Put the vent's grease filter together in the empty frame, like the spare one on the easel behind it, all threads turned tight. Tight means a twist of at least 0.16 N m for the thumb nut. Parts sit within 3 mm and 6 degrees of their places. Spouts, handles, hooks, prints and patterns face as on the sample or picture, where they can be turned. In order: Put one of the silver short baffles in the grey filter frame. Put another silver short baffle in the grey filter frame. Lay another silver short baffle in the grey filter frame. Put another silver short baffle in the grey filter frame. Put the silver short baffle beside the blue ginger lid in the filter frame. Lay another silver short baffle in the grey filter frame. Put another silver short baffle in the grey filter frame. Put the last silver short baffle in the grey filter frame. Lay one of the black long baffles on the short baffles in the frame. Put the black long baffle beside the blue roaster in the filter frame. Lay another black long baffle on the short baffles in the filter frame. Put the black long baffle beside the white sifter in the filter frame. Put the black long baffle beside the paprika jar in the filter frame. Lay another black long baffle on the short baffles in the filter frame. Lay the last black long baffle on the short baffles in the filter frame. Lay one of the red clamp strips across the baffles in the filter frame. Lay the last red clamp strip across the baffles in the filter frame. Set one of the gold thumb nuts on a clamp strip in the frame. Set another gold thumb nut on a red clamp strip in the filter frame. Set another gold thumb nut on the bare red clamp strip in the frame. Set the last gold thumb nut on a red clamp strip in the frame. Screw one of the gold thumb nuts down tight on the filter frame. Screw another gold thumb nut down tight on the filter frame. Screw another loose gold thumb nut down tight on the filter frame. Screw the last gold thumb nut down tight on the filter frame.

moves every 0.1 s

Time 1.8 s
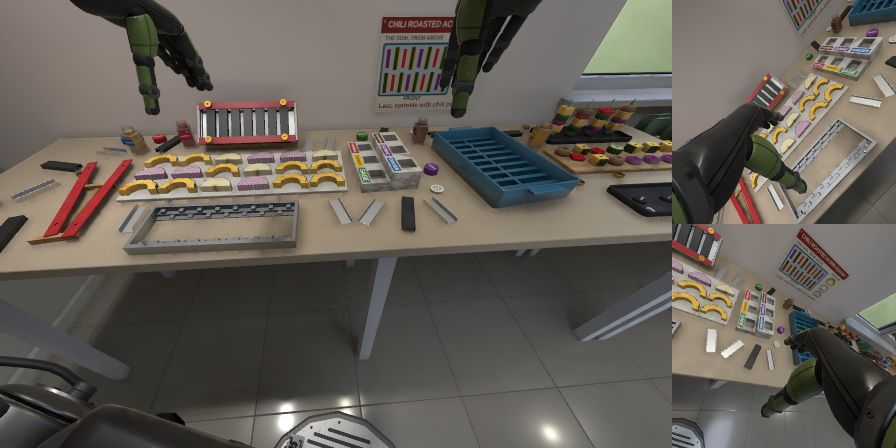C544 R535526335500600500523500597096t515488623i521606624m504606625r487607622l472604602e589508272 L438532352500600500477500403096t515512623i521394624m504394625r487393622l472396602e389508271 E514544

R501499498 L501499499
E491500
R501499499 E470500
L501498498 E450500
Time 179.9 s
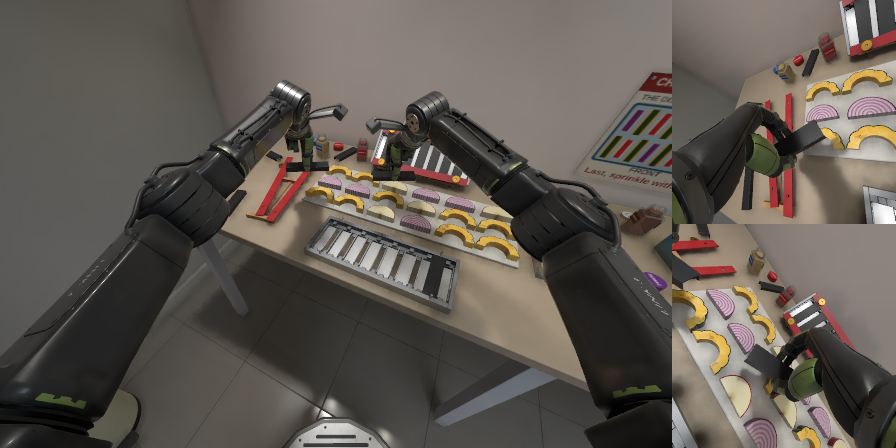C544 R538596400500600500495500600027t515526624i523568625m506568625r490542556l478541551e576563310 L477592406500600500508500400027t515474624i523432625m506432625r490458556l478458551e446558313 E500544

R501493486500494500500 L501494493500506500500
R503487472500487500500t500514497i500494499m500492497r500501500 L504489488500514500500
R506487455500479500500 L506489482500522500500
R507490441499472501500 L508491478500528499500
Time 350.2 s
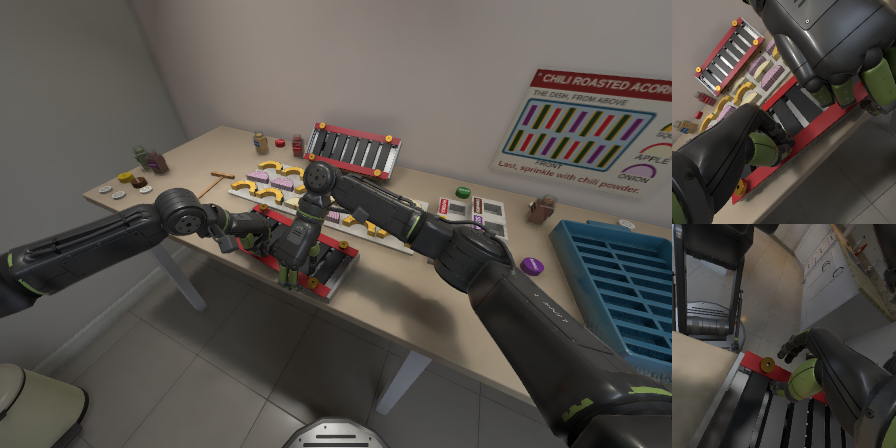C544 R479619327500600500441500419036t515522625i523572626m506572625r490540566l479539559e553582311 L452619347501600502436502424000t515456623i523451625m506451624r490457556l479459551e379572278 E500544

R528499475e536509495
R533500494
R523500513t506506499
R495500527t502502499
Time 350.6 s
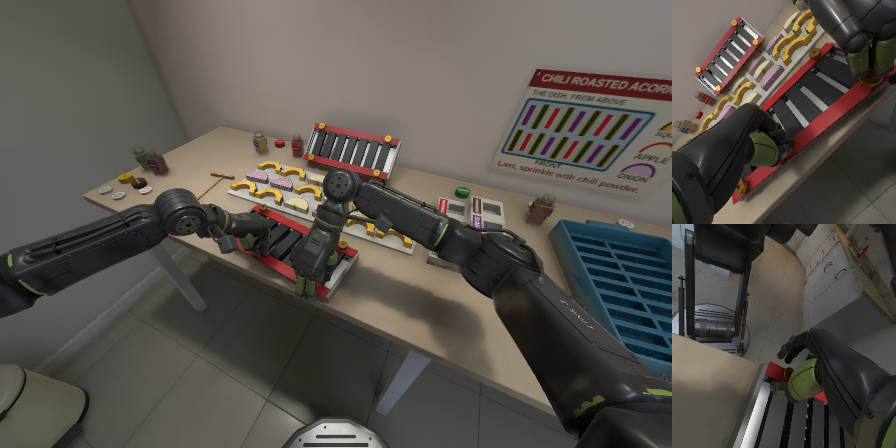C544 R489619325500600501441501420036t515521625i523572626m506572625r490540566l479539559e563584310 L451619347501600502436502423000t515456623i523451625m506451624r490457556l479459551e378572278 E500544

R470500528
R467500509
R480500485t499499500
R506499472
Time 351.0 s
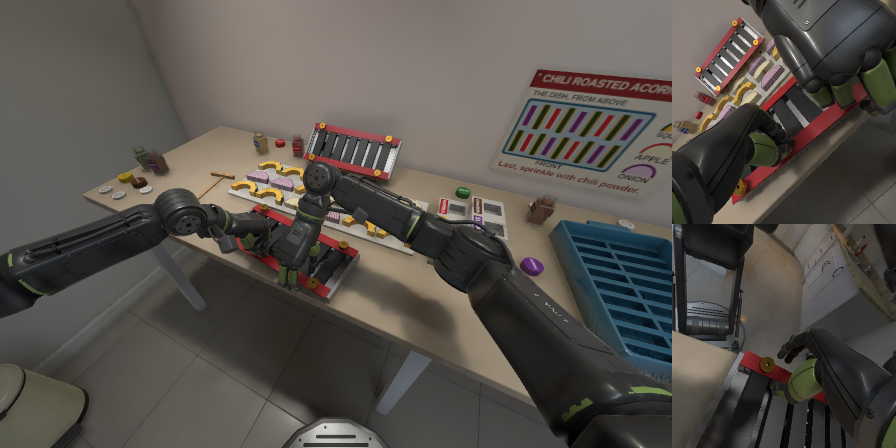C544 R479619327500600500441500419036t515522624i523572626m506572625r490540566l479539559e553582311 L452619347501600502436502424000t515456623i523451625m506451624r490457556l479459551e379572278 E500544

R529499475
R534500493e533503496
R523500513t506506500
R495500528t502502500
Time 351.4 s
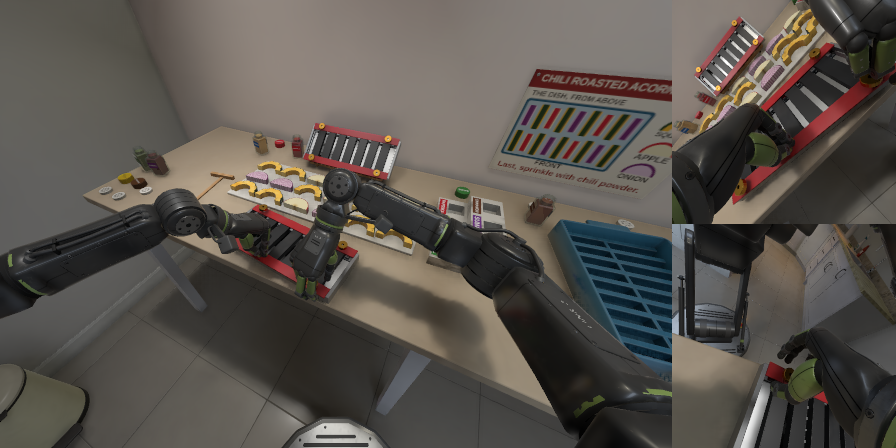C544 R489619325500600501441501420037t515521624i523572626m506572625r490540566l479539559e563584310 L451620347501600502436502423000t515456623i523451625m506451624r490457556l479459551e378572278 E500544

R470500528
R468500508
R480500485
R506500473
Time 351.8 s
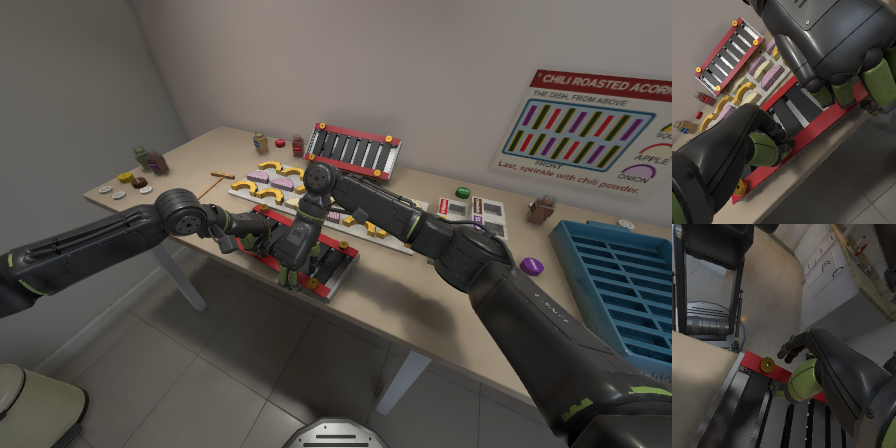C544 R479619327500600500441500419036t515521624i523572626m506572625r490540566l479539559e553582311 L452620347501600502436502424000t515456623i523451625m506451624r490457556l479459551e379572278 E500544

R527499473
R523499482
R508500491t506507500
Rt501502500
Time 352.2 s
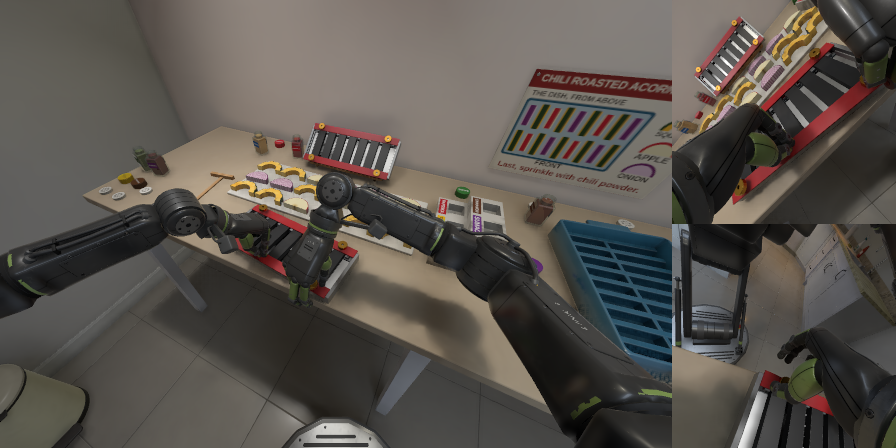C544 R486619320500600501441501419036t515521624i523572626m506572625r490540566l479539559e562585309 L451620347501600502436502423000t515456623i523451625m506451624r490457556l479459551e378572278 E500544

hold
R502500503
R511500512
R515500522499500500500e504493502
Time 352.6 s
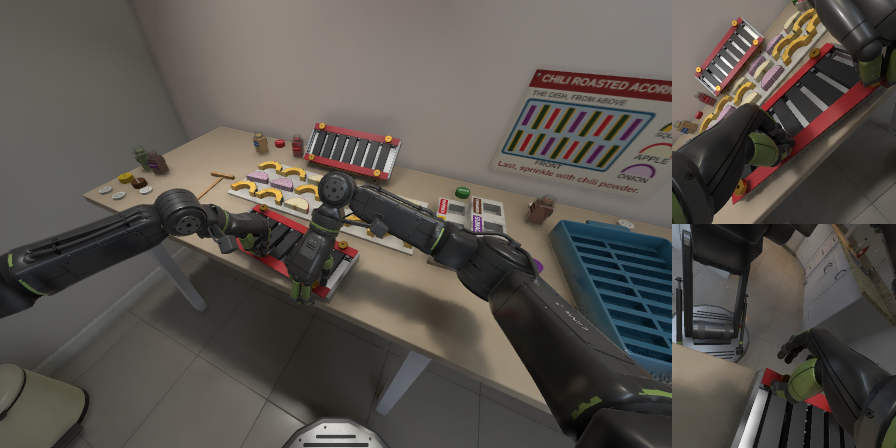C544 R488619322500600500441500420036t515522624i523572626m506572625r490540566l479539559e563585309 L452620347501600502436502423000t515456623i523451625m506451624r490457556l479459551e379572278 E500544

R495500529e482488506
R471500527e460487507
R466500508501501500500e468493504
R478500485 Li499506497
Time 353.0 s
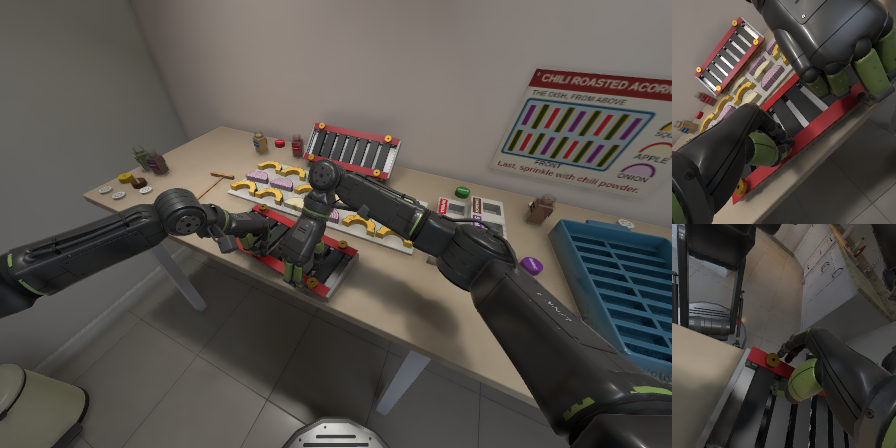C544 R481619330500600499441499420037t515522624i524573626m506573625r490540566l479539559e552581311 L452619347501600502436502423000t515456623i523451625m506451624r490457556l479459551e379572278 E500544

R505500472
R528499474
R534500493
R524500512t509506500 L498513496
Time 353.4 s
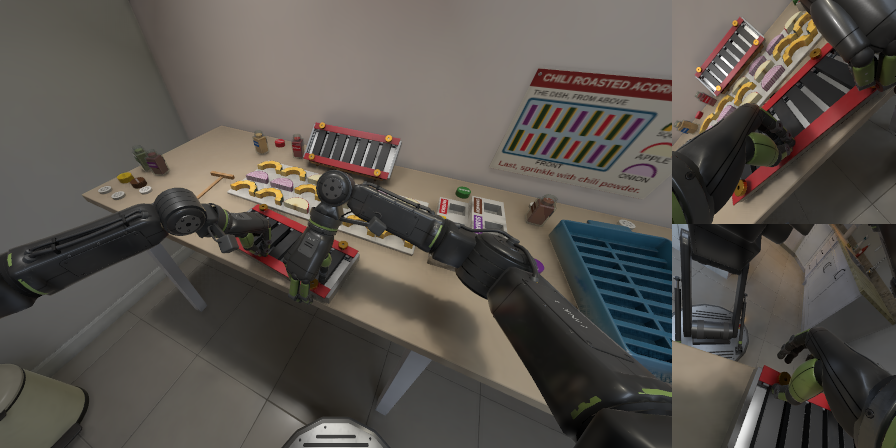C544 R487619322500600500441500420038t513519624i523572626m506572625r490540566l479539559e563584309 L451619347501600502436502423000t515456623i524451625m506451624r490457556l479459551e378572278 E500544

R496499527t502502500
R470499527 L498514496
R467500508
R478500485
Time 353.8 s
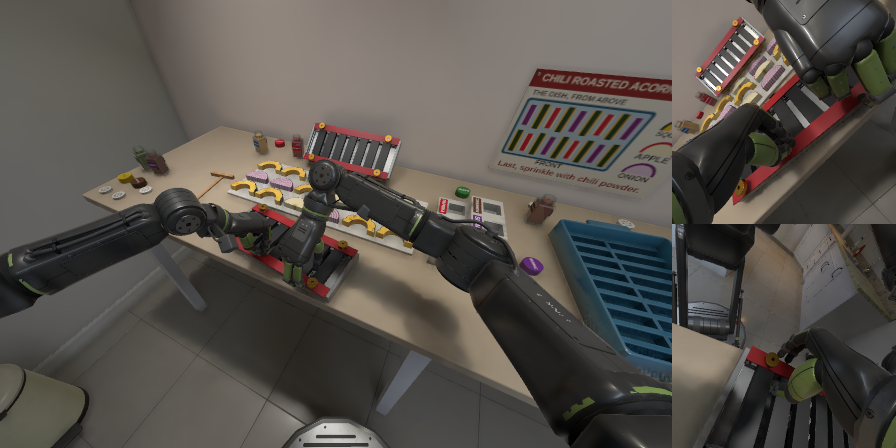C544 R481619330500600499441499420037t515521624i524573626m506573625r490540566l479539559e552581311 L452619347501600502436502423000t515456623i524451625m506451624r490457556l479459551e379572278 E500544

R500500477
R517500481e523505498
R518499496
R512498507t507503500
